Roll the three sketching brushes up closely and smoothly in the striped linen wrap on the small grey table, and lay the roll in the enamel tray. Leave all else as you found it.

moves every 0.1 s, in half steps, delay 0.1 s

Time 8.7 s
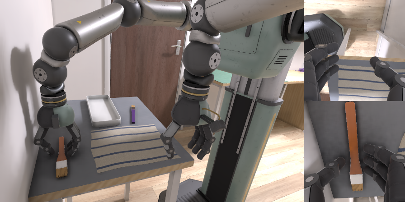C521 R437588364501600500591498541032t500474645i523524647m500524647r477524647e477487421 L525569347500600500407500463056t500538645i523464647m500464647r477464647e571468297

R503508503
R501508504
R503498503
Rt500499501
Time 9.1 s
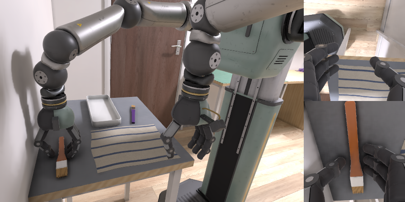C521 R437590364501600500591499541032t500475644i523524647m500524647r477524647e477488421 L525569347500600500407500463056t500538645i523464647m500464647r477464647e571467297

hold
hold
hold
hold
R502500506t500502500i500497500m500497500r500497500
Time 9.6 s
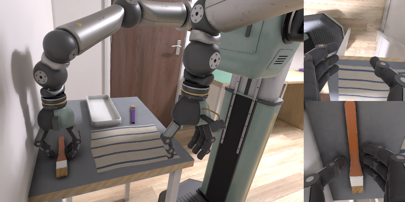C521 R438590364501600500591499541032t500474645i523524647m500524647r477524647e477488421 L525569347500600500407500463056t500538645i523464647m500464647r477464647e571468297

Rt500505500i500494500m500495500r500495500
Rt500505500m500494500r500494500
Rt500505500i500494500m500494500r500494500
Rt500505500i500494500m500494500r500494500
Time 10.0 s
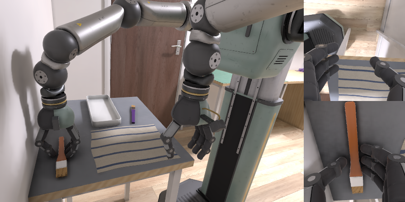C521 R437590364501600500591499541024t500478645i523519647m500519647r477519647e477488421 L525569347500600500407500463056t500538645i523464647m500464647r477464647e571468297

Rt500505500i500494500m500494500r500494500
Rt500505500i500494500m500494500r500494500
Rt500505500i500494500m500494500r500494500
Rt500500499i500499500m500494500r500499500
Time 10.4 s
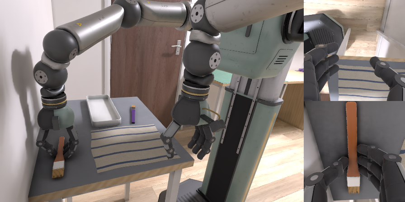C521 R437589364501600500591499541014t500481645i523513647m500512647r477514647e477488421 L525569347500600500407500463056t500538645i523464647m500464647r477464647e571468297

Rt500503499i500498499m500498499r500497499
Rt500507497i500496498m500498498r500496498
Rt500511497i500495498m500497498r500494498
R504498505t500512496i500495498m500496498r500494498
R506480506
R511458507i500494498m500495498
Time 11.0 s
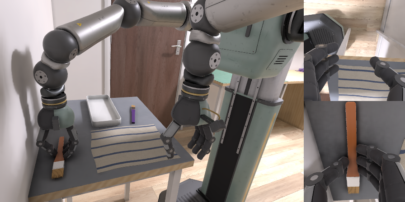C521 R438590364501600500591499541012t500482645i523512647m500511647r477513647e476488421 L525569347500600500407500463056t500538645i523464647m500464647r477464647e571468297

R530442516
R554442527
R573458538
R584482543
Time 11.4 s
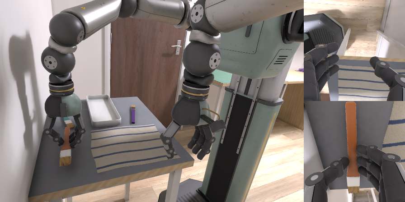C521 R444580367501600500591499541012t500482645i523512647m500511647r477513647e471479430 L525569347500600500407500463056t500538645i523464647m500464647r477464647e571467297

R591494543
R593498543500498500500
R591498545e488492535
R591498545
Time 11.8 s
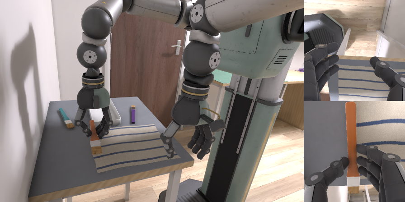C521 R463577375501600500591499542012t500482645i523512647m500511647r477513647e466476443 L525569347500600500407500463056t500538645i523464647m500464647r477464647e571468297

R591498545
R591500543
R588504542
R584512541
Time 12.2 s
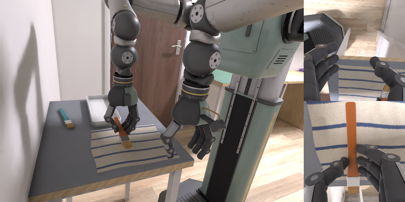C521 R482577384500600500591500542012t500482645i523512647m500511647r477513647e464475449 L525569347500600500407500463056t500538645i523464647m500464647r477464647e571467297

R564524532
R542530521500500500500e503520489
R522520510e501508491
R508506504
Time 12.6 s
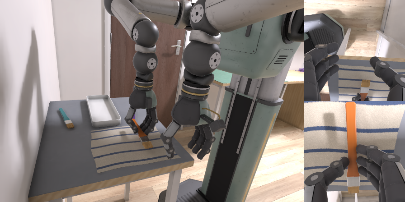C521 R496582391500600500591500542012t500482645i523512647m500511647r477513647e464479448 L525569347500600500407500463056t500538645i523464647m500464647r477464647e571468297

hold
hold
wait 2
R500498500
hold
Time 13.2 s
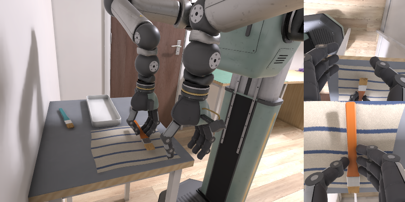C521 R497583391501600500591499542012t500482645i523512647m500511647r477513647e464479448 L525569347500600500407500463056t500538645i523464647m500464647r477464647e570467297

R500498500
hold
hold
hold
R501514502
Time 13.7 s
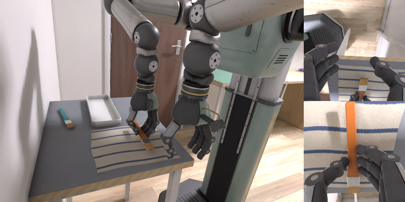C521 R497583391501600500591499542012t500482645i523512647m500511647r477513647e464479448 L525569347500600500407500463056t500538645i523464647m500464647r477464647e570467297

R501528504
R501528504
R501520502t500508498i500496499m500497499r500495498
R503508501t500503499i500499499m500499499r500498499
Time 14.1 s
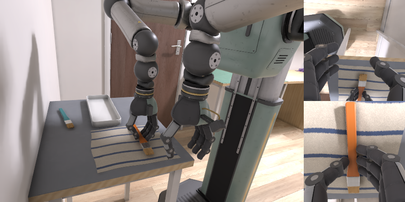C521 R496588391501600500591499542012t500482645i523512647m500511647r477513647e464482447 L525569347500600500407500463056t500538645i523464647m500464647r477464647e570467297

Rt500499500i500501500m500501500r500501500
R503496501
Rt500499500i500501500m500501500r500501500
Ri500501500m500501500r500501500
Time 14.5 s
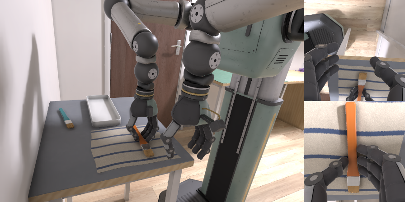C521 R497589391500600500591499542014t500480645i523513647m500512647r477514647e464483447 L525569347500600500407500463056t500538645i523464647m500464647r477464647e570467297

Rt500497500i500503500m500503500r500503500
Rt500494500i500508500m500509500r500508500
Rt500494500i500509500m500510500r500509500
Rt500496500
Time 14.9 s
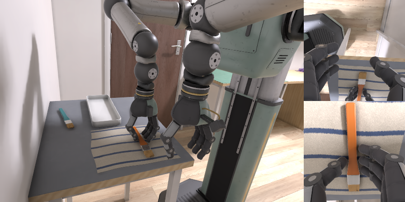C521 R497589391500600500591499542023t500477645i523518647m500518647r477519647e464483447 L525569347500600500407500463056t500538645i523464647m500464647r477464647e570467297

Rt500499499r500503499
R501492502t500501499
R497470503500496500500
R487450506
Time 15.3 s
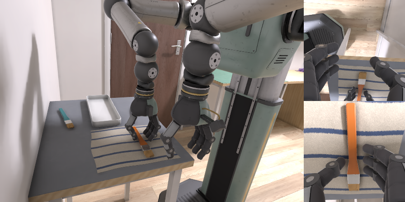C521 R497587391501600500591499542030t500475645i523523647m500523647r477523647e464483447 L525569347500600500407500463056t500538645i523464647m500464647r477464647e570467297

R461444516500496500500
R437452526500494500500t500497500i500502499m500502500r500502500
R418474532500494500500t500494500i500506499m500506500r500506500
R408492535500494500500
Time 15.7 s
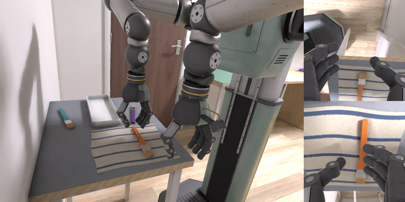C521 R486577395500600500589500546032t500474645i523524647m500524647r477524647e462475455 L525569347500600500407500463056t500538645i523464647m500464647r477464647e571467297

R408498535500496500500i500504500e495492552
R408498535500496500500e498490542
R408500535502494499500
R406498535
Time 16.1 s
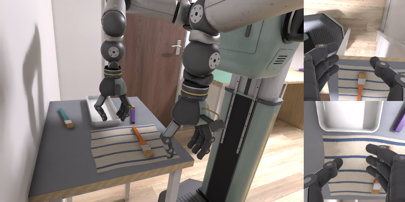C521 R466577403501600500587499549042t500470645i523529646m500529647r477529647e461473467 L525569347500600500407500463056t500538645i523464647m500464647r477464647e571468297

R408500535500496500500
R408500535500494500500
R406498535501494502500
R408498533501496502500
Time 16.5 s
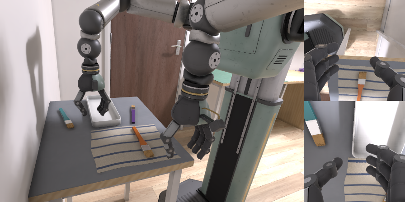C521 R445577410502600501585498553042t500469645i523529646m500529647r477529647e461473474 L525569347500600500407500463056t500538645i523464647m500464647r477464647e571468297

R410500534501496502500
R410500534500494500500e500500485
R410506534
R418514527499496503500
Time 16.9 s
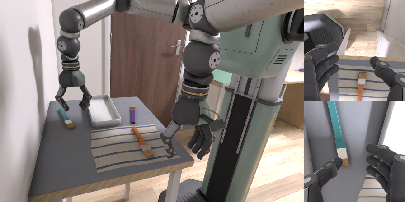C521 R425577418502600501583497556042t500469645i523529646m500529647r477529647e461473474 L525569347500600500407500463056t500538645i523464647m500464647r477464647e571467297

R448530520501494502500
R474534512
R492520502
R501504502
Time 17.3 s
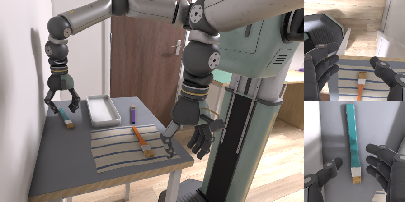C521 R415583422502600501581497558042t500469645i523529646m500529647r477529647e460477469 L525569347500600500407500463056t500538645i523464647m500464647r477464647e571467297

hold
hold
hold
hold
R504498499
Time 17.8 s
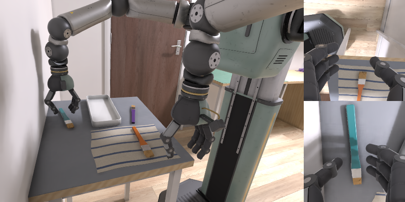C521 R415583422502600501581498558042t500469645i523529646m500529647r477529647e460478469 L525569347500600500407500463056t500538645i523464647m500464647r477464647e571467297

hold
hold
R503510503500498500500m500499500r500499500
R502520506t500504500i500496500m500495500r500496500
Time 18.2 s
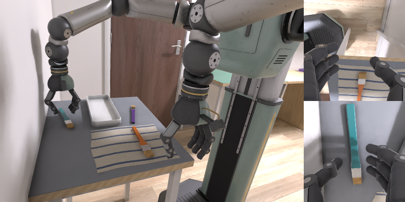C521 R415584422502600501581498558042t500469645i523529646m500529647r477529647e460478469 L525569347500600500407500463056t500538645i523464647m500464647r477464647e571467297

R502524506t500502500i500499500m500498500r500499500
R503522503t500506499i500497500m500497499r500497500
R503516501t500502500m500498500
R502508499i500499500m500498500r500499500
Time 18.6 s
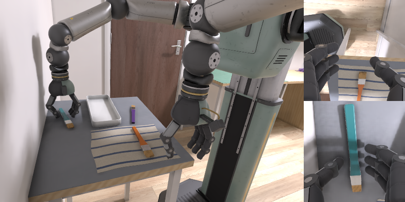C521 R415589423502600501581498559035t500473644i523526646m500526646r477526647e460481469 L525569347500600500407500463056t500538645i523464647m500464647r477464647e571467297

Rt500505499i500497499m500496499r500497499
Rt500500501i500501500m500499500r500499500
Rt500503500i500498500m500499500r500498500
R503500501t500499501i500500501m500502501r500500501
Rt500499500m500501500
R503498501t500498500m500501500
hold
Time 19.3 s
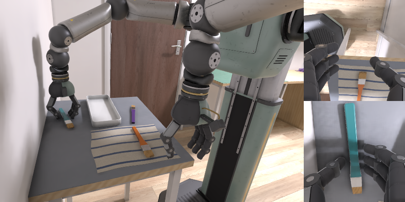C521 R415590423502600501581498559032t500475644i523525647m500524647r477525647e460481468 L525569347500600500407500463056t500538645i523464647m500464647r477464647e571467297

Rt500498501
Rt500498501
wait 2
R503500501t500499500i500499500r500498500
R501502502t500504500i500495500m500496500r500495500
Rt500505500i500495500m500495500r500494500
Rt500505500i500495500m500495500r500494500
Rt500505500i500495500m500495500r500494500
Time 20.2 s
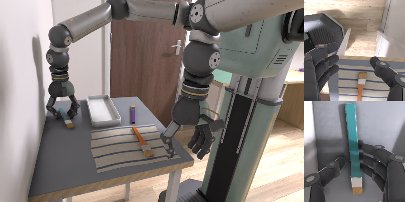C521 R414590422501600501581498559028t500476645i523521647m500522647r477521647e460481468 L525569347500600500407500463056t500538645i523464647m500464647r477464647e571467297

Rt500505500i500495500m500495500r500494500
Rt500505500i500495500m500495500r500494500
Rt500505500i500494500m500495500r500494500
Rt500505500i500494500m500495500r500494499
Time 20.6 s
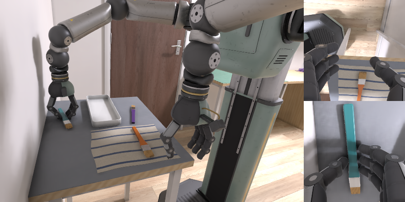C521 R414590422501600501581498559018t500480645i523516647m500516647r477514647e460481468 L525569347500600500407500463056t500538645i523464647m500464647r477464647e571467297

Rt500501500i500497500m500495500r500498499
Ri500500499m500495500
Rt500502499i500497499m500499500r500498499
Rt500506498i500496499m500499499r500496499
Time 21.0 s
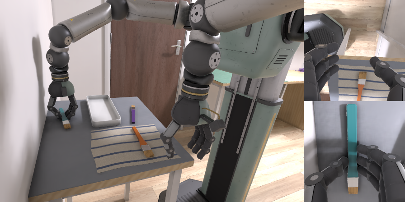C521 R414590422501600501581498559013t500481645i523513647m500512647r477512647e460481468 L525569347500600500407500463056t500538645i523464647m500464647r477464647e571467297

Rt500510496i500494498m500497498r500494498
Rt500512496i500494498m500495498r500493498
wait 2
R508478504500502500500i500494498
R516456504500504500500
R538440495500504500500
